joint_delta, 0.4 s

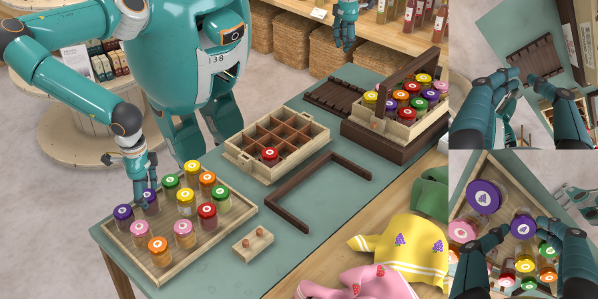R joints 65 105 -76 117 96 -62 -108, 337 -446 871, -2 2 -100, -71 70 3, 43, tips 0 -31 145, 12 29 147, -12 29 147. L joints 79 93 -64 132 -82 82 28, 340 296 961, -1 0 -100, 87 -50 -1, 12, tips 0 15 146, 12 -14 147, -12 -14 146. Torso joints 467. Base. Camera 1131 -807 1711, -60 46 -65, 66 74 -8

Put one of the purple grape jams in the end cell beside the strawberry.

R503503503502504494499480t500529489i500477493m500477493 L500500500500500500500501t500500500i500501500m500501500
